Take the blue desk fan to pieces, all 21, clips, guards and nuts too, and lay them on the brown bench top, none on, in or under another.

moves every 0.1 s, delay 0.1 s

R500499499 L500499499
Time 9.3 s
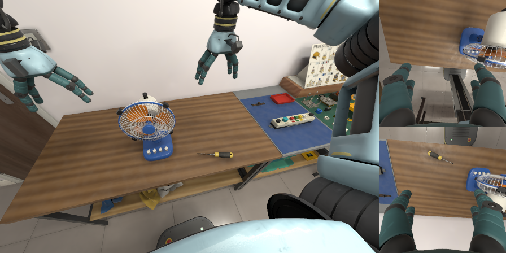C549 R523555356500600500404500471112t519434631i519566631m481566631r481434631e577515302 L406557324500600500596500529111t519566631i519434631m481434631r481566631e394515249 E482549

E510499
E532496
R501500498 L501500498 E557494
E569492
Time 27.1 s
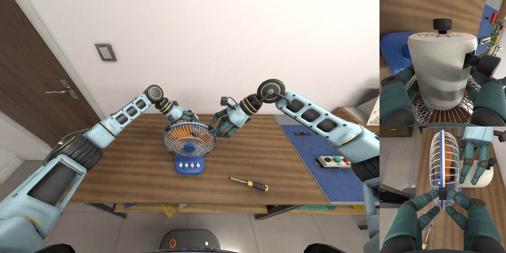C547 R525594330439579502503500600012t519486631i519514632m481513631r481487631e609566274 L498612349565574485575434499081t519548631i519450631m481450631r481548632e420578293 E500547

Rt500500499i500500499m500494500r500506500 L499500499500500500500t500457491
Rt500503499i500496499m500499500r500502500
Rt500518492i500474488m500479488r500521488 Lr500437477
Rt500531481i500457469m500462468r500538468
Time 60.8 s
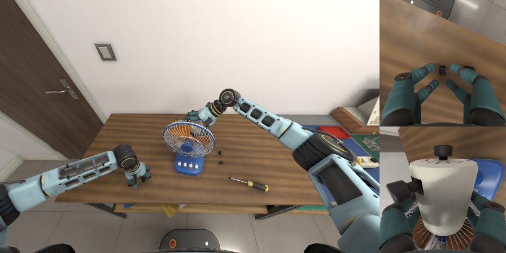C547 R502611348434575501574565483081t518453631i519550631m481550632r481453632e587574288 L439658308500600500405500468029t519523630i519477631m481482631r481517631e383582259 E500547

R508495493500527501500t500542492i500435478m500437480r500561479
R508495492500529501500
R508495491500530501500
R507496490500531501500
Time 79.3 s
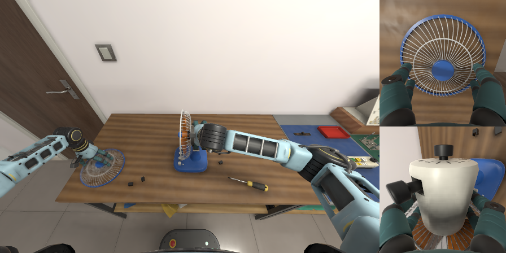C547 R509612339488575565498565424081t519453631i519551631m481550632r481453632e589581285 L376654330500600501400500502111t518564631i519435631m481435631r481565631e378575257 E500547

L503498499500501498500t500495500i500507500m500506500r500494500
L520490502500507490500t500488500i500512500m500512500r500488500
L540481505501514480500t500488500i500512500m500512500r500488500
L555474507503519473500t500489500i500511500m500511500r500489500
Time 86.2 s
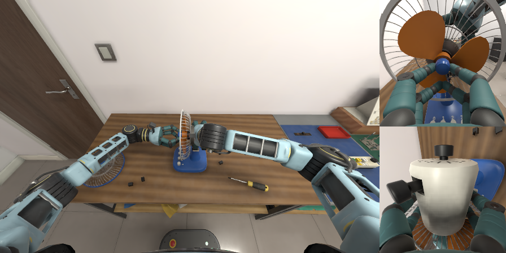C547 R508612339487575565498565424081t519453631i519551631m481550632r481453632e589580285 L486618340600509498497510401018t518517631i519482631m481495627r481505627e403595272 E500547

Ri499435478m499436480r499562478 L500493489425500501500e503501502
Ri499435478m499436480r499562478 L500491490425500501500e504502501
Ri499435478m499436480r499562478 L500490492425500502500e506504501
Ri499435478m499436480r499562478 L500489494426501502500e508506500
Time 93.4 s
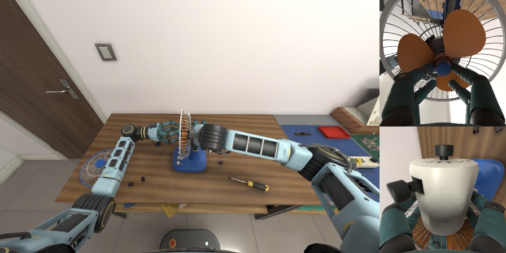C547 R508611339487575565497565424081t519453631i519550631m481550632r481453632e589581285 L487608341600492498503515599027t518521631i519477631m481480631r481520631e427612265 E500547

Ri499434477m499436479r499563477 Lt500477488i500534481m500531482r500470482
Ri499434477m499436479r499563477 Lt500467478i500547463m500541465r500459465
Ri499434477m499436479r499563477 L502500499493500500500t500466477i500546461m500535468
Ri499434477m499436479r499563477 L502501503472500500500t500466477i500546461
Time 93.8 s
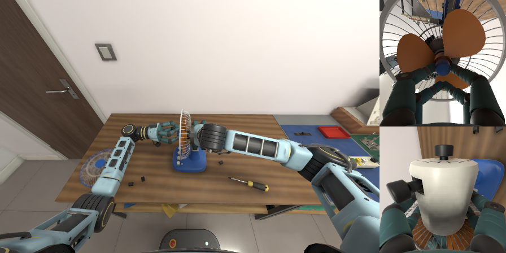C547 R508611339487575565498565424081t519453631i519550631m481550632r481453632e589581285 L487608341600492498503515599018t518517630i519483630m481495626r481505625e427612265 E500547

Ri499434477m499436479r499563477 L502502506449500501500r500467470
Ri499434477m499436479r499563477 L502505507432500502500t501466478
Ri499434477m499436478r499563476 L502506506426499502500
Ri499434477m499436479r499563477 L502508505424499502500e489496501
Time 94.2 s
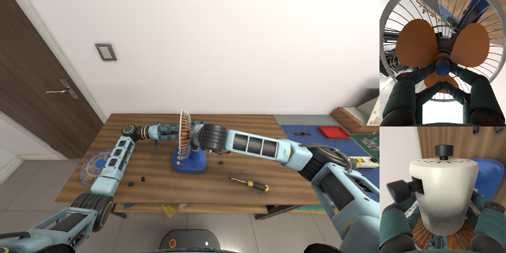C547 R508611339487575565498565424081t519453631i519550631m481550632r481453632e589581285 L487609343600493502503565576018t517517629i519483630m481496625r481505625e426611265 E500547

Ri499434477m499436479r499563477 L502510502423500502500e487495501
Ri499434477m499436479r499563477 L502511500422500502500e487494503
L502511498423500502500e488494503
L502510495423500502500e488494503
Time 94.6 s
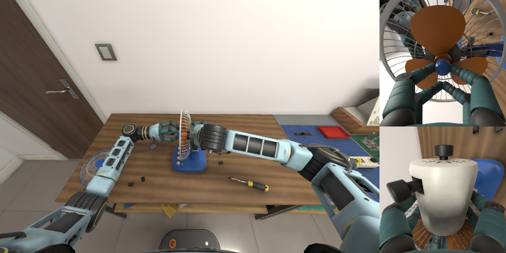C547 R508611339487575565498565424081t519453631i519550631m481550632r481453632e589581285 L487612345600499505500599510018t518517629i519483630m481496625r481505625e422610266 E500547

L502509492423500502500e488493503
L502508491423500502500e489493504
L502506490423500502500t501467479i499545462m500533470e489492505
L501503488423500502500t502468481i499544465m500531473r500469473
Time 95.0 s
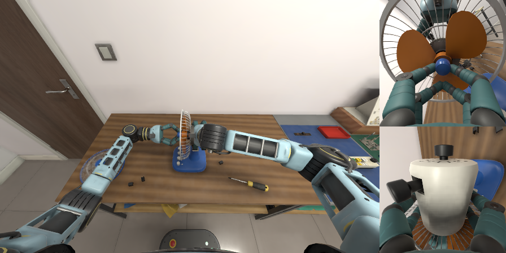C547 R508611338487575565498565424081t519453631i519550631m481550632r481452632e589581285 L487617343600507503498564423018t517517629i519483630m481496625r481505625e418608266 E500547

L501501487423500502500t502466479i499546462m500533470r500467470
L501498487424500502500i499546462
L501496487424500501500t500469482i499543467m500530474r500470475
L501493488424500501500t501466479i499546462m500533470r500467471
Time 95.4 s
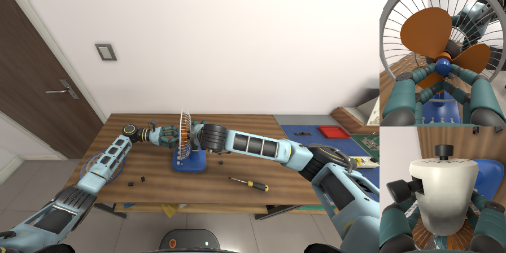C547 R508611339487575565498565424081t519453631i519550631m481550632r481452632e589581285 L487618340600509497497492400018t517518629i519483630m481496626r481505625e414606267 E500547

L501492490424500501500i499546462r500467470e492491507
L501490491424501502500i499546462
L501489493424501502500t502466479i499546461
L501488495423500502500
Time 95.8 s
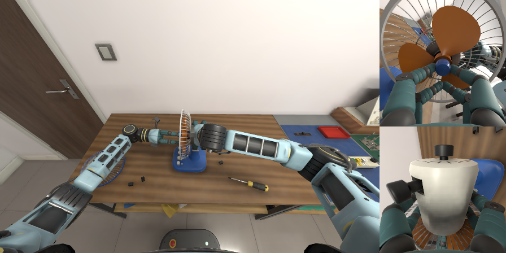C547 R508612339487575565497565424081t519453631i519550631m481550632r481452632e589581285 L487615336599504490499413451018t517517629i519483630m481496626r481505625e411604268 E500547

L501487498424500502500
L501488500424500501500
Rt499543491i499434477m499436478r499563476 L501489503424500501500
L502490505423500501500e494491506
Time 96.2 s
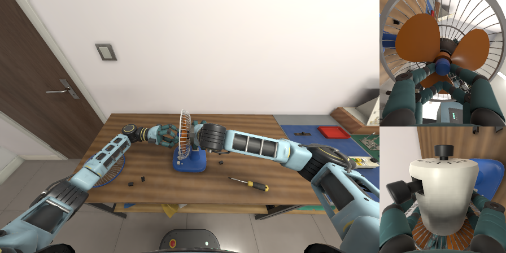C547 R508612339487575565497565424081t519453631i519550631m481550632r481452632e589581285 L486612336599498489501403524018t518517629i519483630m481496626r481505625e409602269 E500547

L502492507424500502500e493490507
L502494508424500502500e492489506
L502496507431500502500
L502498504452500501500
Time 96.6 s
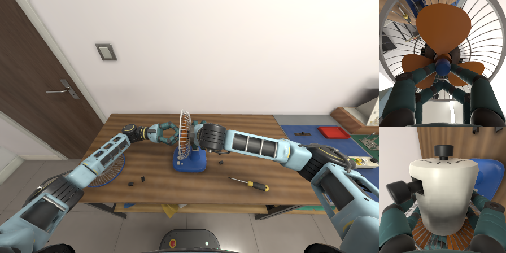C547 R508612339488575565497565424081t519453631i519550631m481550632r481452632e589581285 L487609338599492493503456590017t519517629i519483629m481496626r481505625e406599271 E500547

L502500501
hold
hold
hold
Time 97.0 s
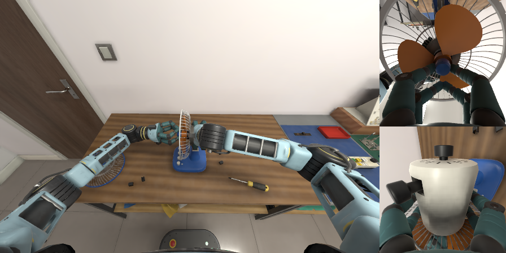C547 R508612339487575565498565424081t519453631i519550631m481550632r481452632e589581285 L487608340600491497503496600018t518517629i519483629m481496626r481505625e405597271 E500547

L502500498t501469482i499544466m500531473r500469473
L501501498t501485494i499523489m500516490r500484490
Lt500501500i500499500m500499500r500501500
L500501497503500501500t500503500i500497500m500498500r500502500
Rt500543491i499434477m499436478r499563476 L501501494524500500500t500505500i500496500m500496500r500504500
Ri499434477m499436478r499563476 L503501491547500499500t500506500i500494500m500489502r500511502
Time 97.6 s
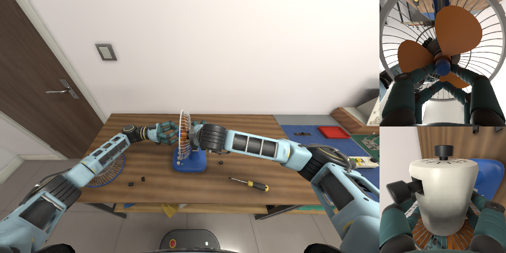C547 R508612339487575565498565424081t519453631i519550631m481550632r481453632e589581285 L486608340600491497503496600021t518518629i519481630m481494626r481506626e405597271 E500547

Ri499434477m499436478r499563476 L503502490565500498500t501507501i500495501m500486504r500514504
Ri499434477m499436478r499563476 L503504489573500498500t501503501i500497501m500487504r500513504
Ri499434477m499436479r499563477 L502507491575500499500t501501502m500490503r500509503e508507499
Ri499434477m499436479r499563477 L502508492576500499500r500506502e507506499
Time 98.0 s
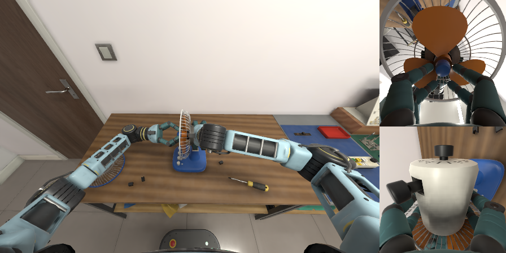C547 R508612339487575565498565424081t519453631i519550631m481550632r481453632e589581285 L486610337599493492502438579034t518526630i519475630m481481629r481519629e407600270 E500547

Ri499434477m499436478r499563476 L501509495576500499500m500496501e507505499
Ri499434477m499436478r499563476 L501510497576500498500e509506498
Ri499434477m499436478r499563476 L502510499576500498500e509506499
Ri499434477m499436479r499563476 L501509504576499498500r500501500
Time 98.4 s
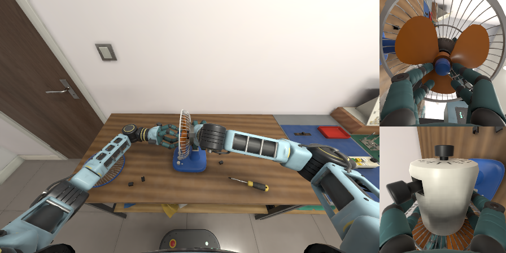C547 R508612339488575565497565424081t519453631i519550631m481549632r481453632e589581285 L487613335599500488500400504034t519525631i519475631m481475631r481524631e409602269 E500547

Ri499434477m499437479r499563476 L501508508576499498500i500499501
Ri499434477m499436478r499563476 L502508508576500499500
Ri499434477m499436478r499563476 L501506507576500499500
Ri499434477m499436478r499563476 L502504507576500499500
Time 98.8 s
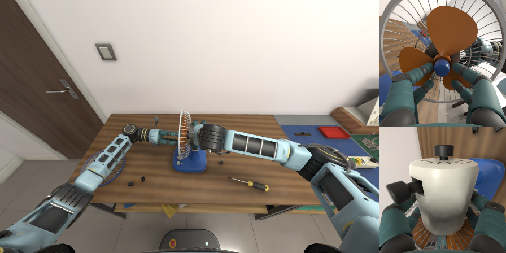C547 R508612339488575565497565424081t519453631i519550631m481550632r481453632e589581285 L486616337599506492498433426034t519526632i519475631m481475631r481525631e412604268 E500547

Ri499434477m499436479r499563477 L502505507576500499500
Ri499434477m499436479r499563477 L504506507576500500500t496500500e510507497
Ri499434477m499436479r499563477 L504499509577500499500t497503500e509506498
Ri499434477m499436478r499563476 L502494509577499499500e509504499
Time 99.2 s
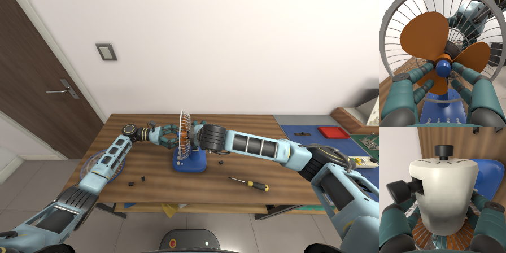C547 R508612339487575565498566425081t519453631i519550631m481550632r481452632e589581285 L486617341600508497497502400033t520524631i519475631m481475631r481525631e416607267 E500547

Ri499434477m499436478r499563476 L501490507577500499500t500501500
Ri499434477m499436479r499563477 L501485504577500498500
Ri499434477m499436479r499562477 L501484501577501498500i500495500
Rt500542492i499435478m499437480r499562478 L501487500577500498500
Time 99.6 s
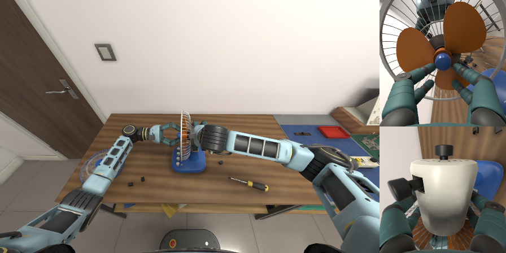C547 R508611338486574565498566425081t519453631i519551631m481550632r481453632e589581285 L486616344600505504498584447031t518526631i519478631m481475631r481525631e418609266 E500547

Ri499435478m499437480r499562478 L501488499576500498500i500498500
Ri499435478m499437480r499562478 L502488498576499498500
Rt499543491i499434477m499436479r499564476 L501488497577499498500t499499500e510502502
Ri499434476m499436478r499565475 L501489496577499498500
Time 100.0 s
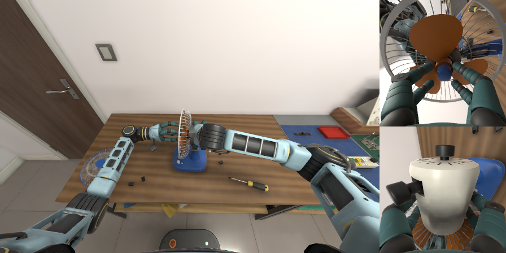C547 R508612340488575565495565424081t520453631i519550631m481549632r481452632e589581285 L487612344600497504501595530034t521524631i519474631m481475631r481525631e423611265 E500547

Ri499434476m499436478r499565475 L502492492577500498500t499501500
Ri499434476m499436478r499564475 L501494489572500498500
Ri499433476m499435478r499564475 L502499489552500499500i500502500
Ri499433476m499435478r499564476 L503506491529500501500i500503500
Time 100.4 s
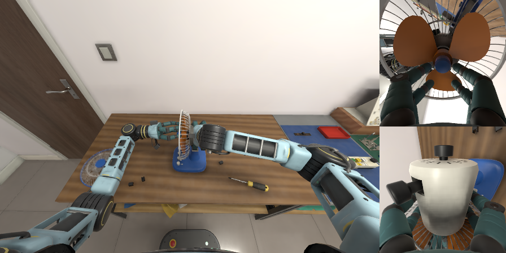C547 R508612338487575565498566425081t519453631i519550631m481550632r481453632e589581285 L486607343600491501503539592037t519525631i519472631m481475631r481525631e427611266 E500547

Ri499434476m499436478r499564476
Ri499434476m499436478r499564476
Rt500544491i499433476m499436478r499564475 Li500499500
Ri499433476m499436478r499564476
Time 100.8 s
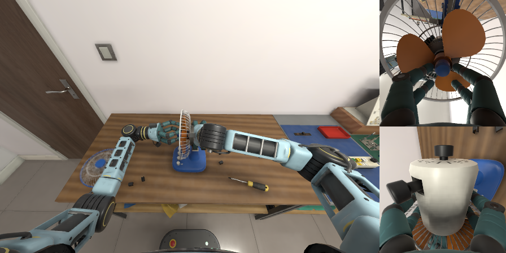C547 R508612339487575565498565424081t519453631i519550631m481550632r481452632e589581285 L487608341600491498503515599033t519525631i519476631m481475631r481525631e427612265 E500547

Ri499434476m499436478r499564476 Lt500489500i500511500m500512500r500488500
Ri499433476m499436478r499564476 Lt500488500
Ri499433476m499436478r499564475 Lt500492500i500509500m500508500r500492500
Ri499433476m499436478r499564476 Lt500495498i500509497m500507497r500493497
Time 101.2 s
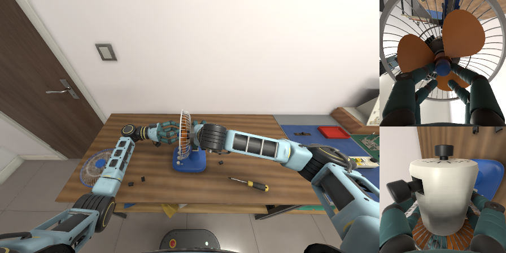C547 R508612339487575565497565424081t519453631i519550631m481550632r481452632e589581285 L486608341600492498503514599024t519520632i519480632m481482631r481518631e427612265 E500547

Ri499433476m499436478r499564476 L503500500487500500500t500492496i500513495m500508496r500492496
Ri499433476m499436478r499564476 L503501504464500501500t500489496i500516494m500511496r500489496
Ri499433476m499436478r499564476 L502503506442500501500t500488497i500516495m500509497r500491497e493497502
Ri499433476m499436478r499564476 L502505508430500501500t500487496i500517494m500507497r500493497e490497502
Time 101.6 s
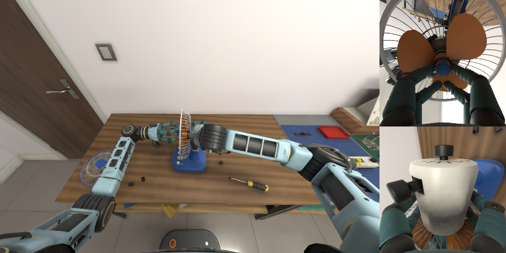C547 R508612339487575565497565424081t519453631i519550631m481550632r481452632e589581285 L486609341600492499503527596021t518519631i519482631m481491628r481509628e427612265 E500547

Ri499433476m499436478r499564476 L502507507425499502500i500518494m500506498r500494498e489497501
Ri499433476m499436478r499564476 L503508505424499502500t501486495i500519493m500507497r500493497e490497501
Ri499433476m499436478r499564476 L503509502423499502500t501486495i500521492m500508496r500492496e489496501
Ri499433476m499436478r499564476 L502510500424500501500t501485495i500523491m500509496r500491496
